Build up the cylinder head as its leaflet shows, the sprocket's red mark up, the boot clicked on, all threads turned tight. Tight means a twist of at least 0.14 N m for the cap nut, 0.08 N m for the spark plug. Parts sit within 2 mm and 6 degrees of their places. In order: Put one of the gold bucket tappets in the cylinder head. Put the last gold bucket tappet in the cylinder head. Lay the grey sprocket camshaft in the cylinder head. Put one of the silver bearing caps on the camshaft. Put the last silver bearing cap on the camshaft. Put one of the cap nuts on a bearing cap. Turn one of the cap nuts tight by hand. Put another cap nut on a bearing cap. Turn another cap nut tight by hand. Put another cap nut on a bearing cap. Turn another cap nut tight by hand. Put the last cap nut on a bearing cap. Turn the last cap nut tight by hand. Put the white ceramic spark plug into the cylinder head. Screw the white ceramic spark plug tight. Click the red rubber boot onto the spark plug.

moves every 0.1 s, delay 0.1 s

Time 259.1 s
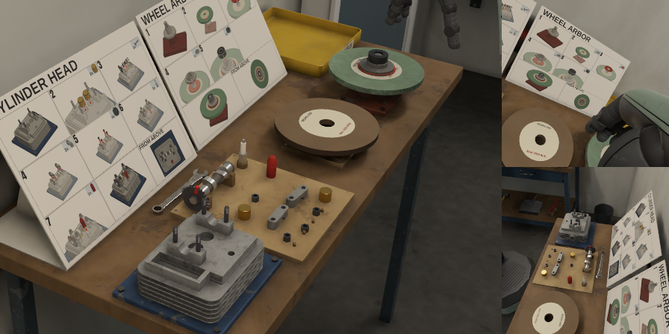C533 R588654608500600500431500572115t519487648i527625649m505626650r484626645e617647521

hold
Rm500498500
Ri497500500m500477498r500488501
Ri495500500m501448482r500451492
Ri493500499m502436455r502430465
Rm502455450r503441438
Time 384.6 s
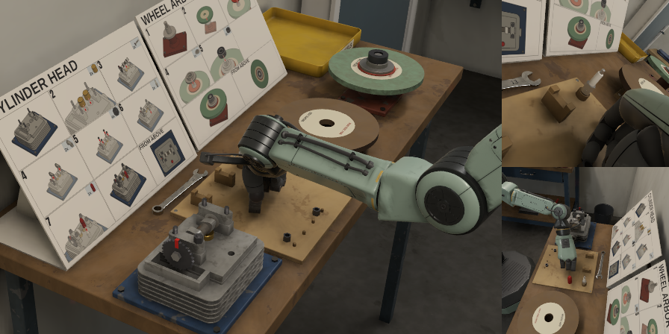C533 R515731573501600507514493599001t522540628i525569630m508552583r487548573e580660485

Ri500497499m500500497r500501497
Rm500501497
Rt501503499r500501498
hold
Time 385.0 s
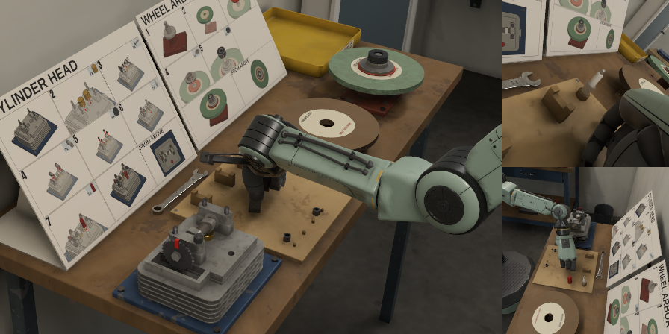C533 R515731573501600507514493599001t522540628i525568630m508552579r487549570e580660485

hold
R500492500t501505499i501495498m500501499r500501499
R499481497500499500500m500501498
R494472488500498500500r500501498
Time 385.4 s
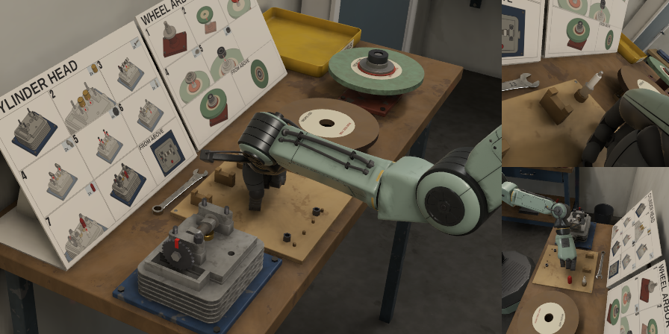C533 R515727572501600507513493599001t522540628i525568630m508554578r487551569e581660484

R490468478500496500500t501506498i501495498
R485468468500495500500m500500499
R481471462499494499500
R480473460499494499500
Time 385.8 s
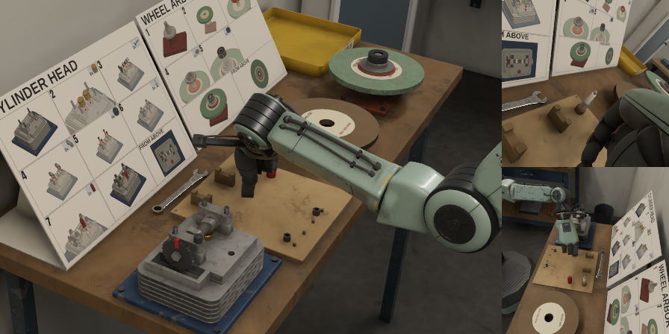C533 R510715562500600507508493599001t522541628i525568630m508554576r487551567e583663479

R480472460499494499500
R481472461499494499500
R482474462499495500500
R483477465499495500500
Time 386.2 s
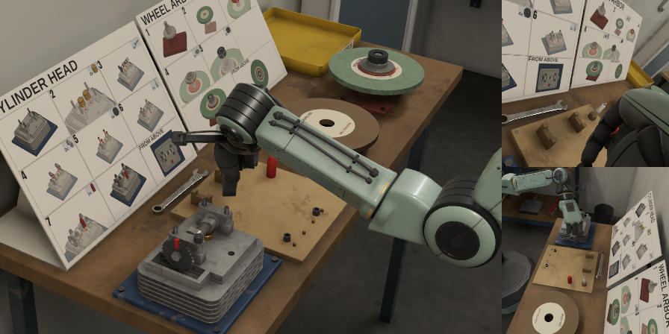C533 R501703545500600507499493600001t522541628i525568630m508554576r487551567e581664473

R484481469499495499500
R486489474499496499500
R489497479
R495505488499499500500
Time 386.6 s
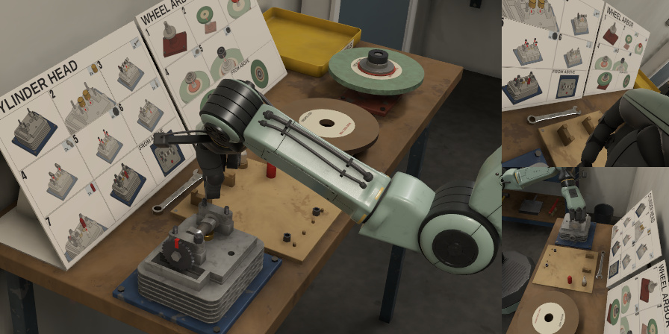C533 R494696532500600507492494599001t522541628i525568630m508554576r487551567e578663469

R498509496
R500507500
hold
hold
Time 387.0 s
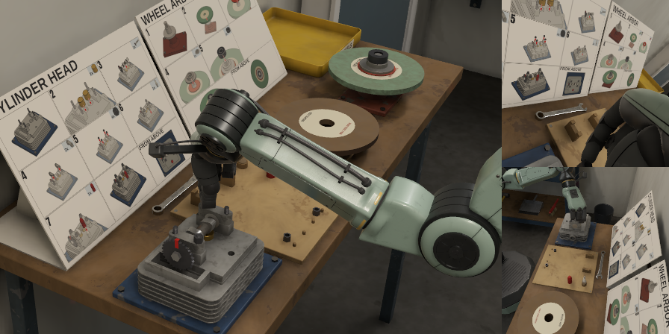C533 R493699530500600506492494599001t522541628i525568630m508554576r487551567e578663467

R500500500
hold
R501501500t501504498i500495498
R501502500501501501500i500496499
R501503500t501504499
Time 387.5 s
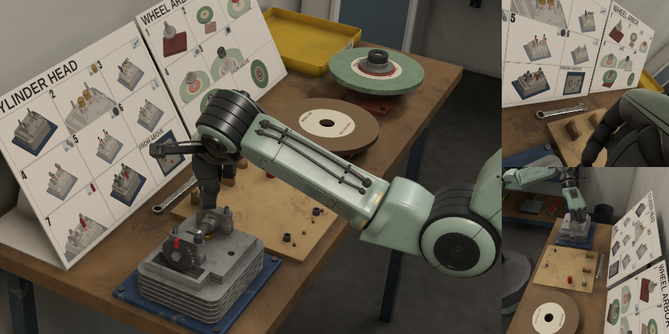C533 R493699530500600506492494600001t522541628i524568630m508554576r487551567e578663467

R500505500
R500505500t501504499
R500505500r500500501
R500505500m500500501
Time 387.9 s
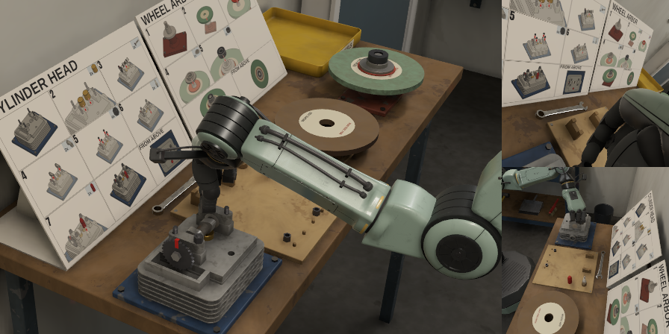C533 R493701530500600507493493600002t522541628i524568631m508554576r487551567e579664467

R501504500
hold
R500502500i501497498
hold
hold
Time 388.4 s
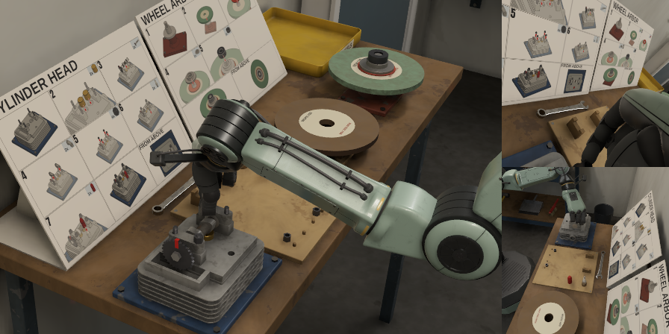C533 R493702530499600507493493600001t522541628i525568630m508554577r487551568e579664467

Rt500503499i500498499
R500500500t500501500i500499500
Rt500499500i499500500
Ri500501500
Rt500499500
R501500500t500499500i500501500
R506499500500496500500t500498500i500502500
R509498502500490500500t500498500
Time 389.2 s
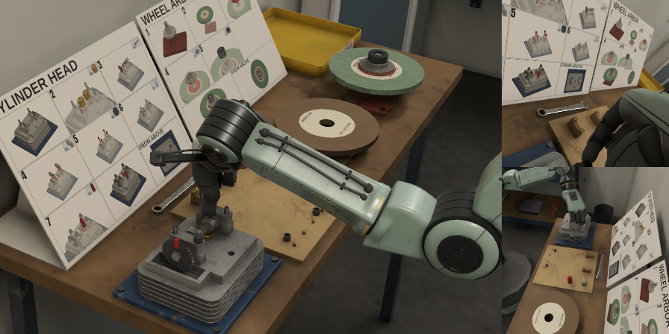C533 R493702530500600507493493600004t522539628i524570631m508554577r487551568e579664467

R505498508500486501500t500499500
R498499512500485501500t500501500i499502500m500499504r500499504
R492500505500490500500m500499508r500498507
R488500496m500499508r500498508
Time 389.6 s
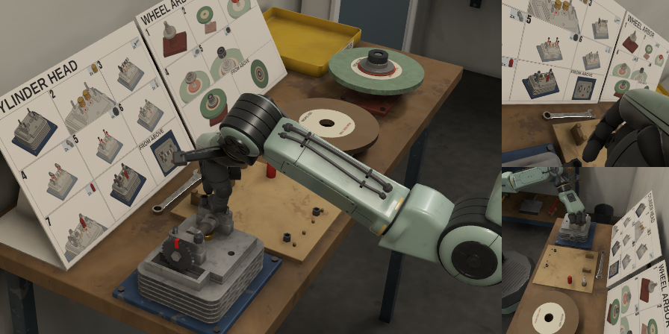C533 R495701533498600506474493596006t522537628i524572631m508553578r487551569e585666467

R484500495t502502500i500501500m500500506
R483500495t505503500
R491501488t506505499
R502502482t505506498
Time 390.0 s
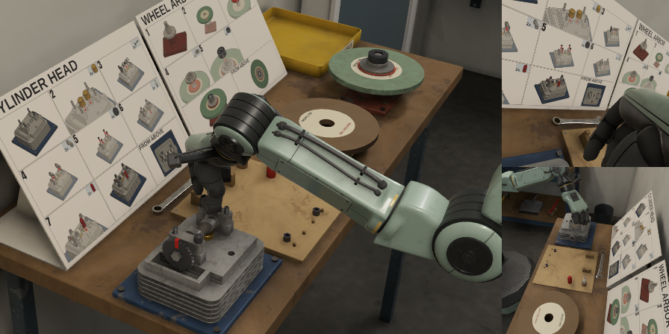C533 R490701531498600506471493595009t520535630i524574631m508552586r487549577e582665468

R511501489t501502499m500500501r500500501
R514499501t499499500m500500502r500500502
R517500505
R520500506i499497498
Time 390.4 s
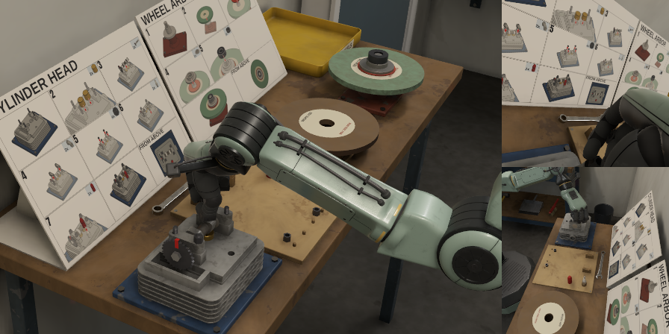C533 R491702526497600507470493595005t523540628i524576632m508552588r487549578e585667465

R512499514
R497497519i501494497
R488499510i500498500
R485502499i500500501
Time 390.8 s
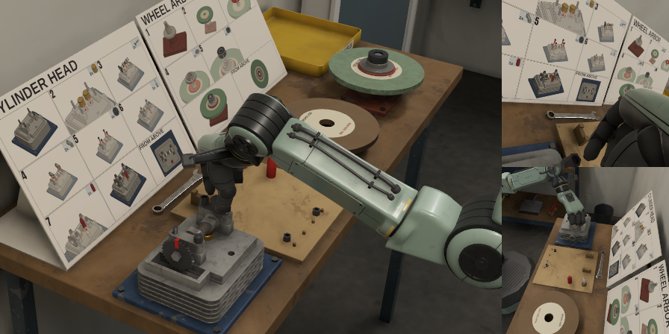C533 R496701532498600506471493595005t522539629i524573630m508552589r487549579e586667467

R484501496i500501501
R484501494t507501501
R489502484
R495503475t511503500
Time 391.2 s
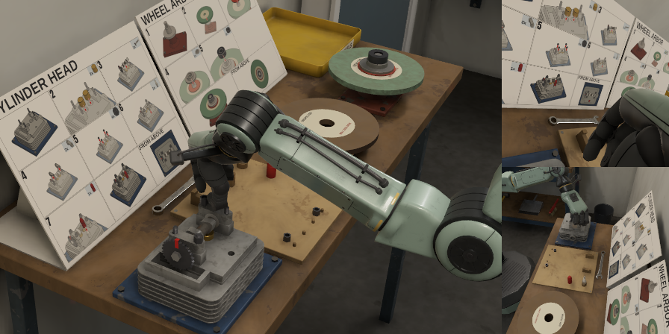C533 R492701532498600506471494596007t512537629i524573631m508552589r487549579e582665468

R504504486t509503499
R513501502t502501500m500500501
R518499507t499500500
R520499508
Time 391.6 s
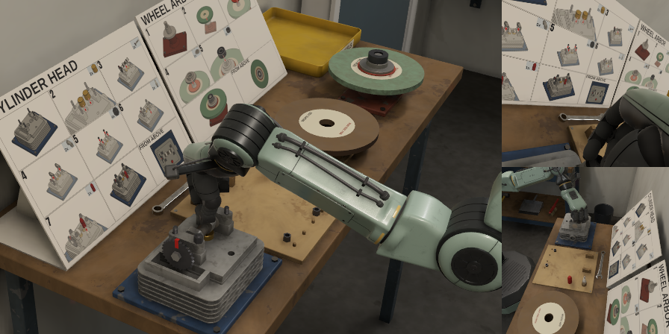C533 R491702526497600506470493595004t525540629i525573631m508552589r487549579e585667465

R516498519
R511498529i498501500
R507497523i497505502
R500498506i498503501
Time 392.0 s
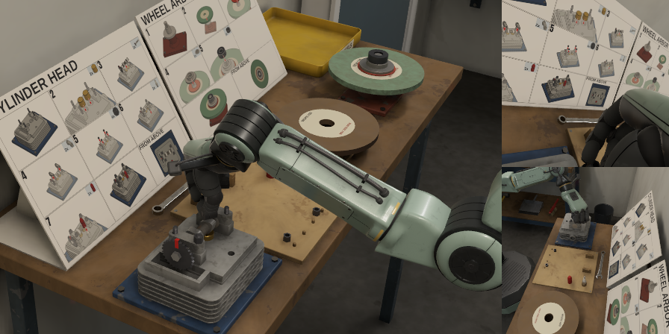C533 R493702532499600507470494595008t523535630i524573630m508552590r487549579e584666468

R487499499t499504498i500501500
R481501494t500505498
R488500484t503506498i500499500
R499501479t507507497
